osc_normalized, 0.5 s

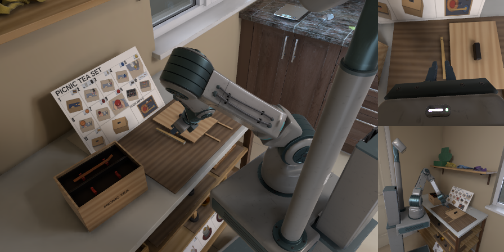R 495 107 79, 57 15 -81, 26 -96 0, 19. Base. Camera -226 583 892, 59 -44 -68, -62 -78 -3

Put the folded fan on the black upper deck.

[-0.015, -0.035, -0.021, -0.001, -0.001, 0.026, 0.66, 0.000, 0.000, 0.000]
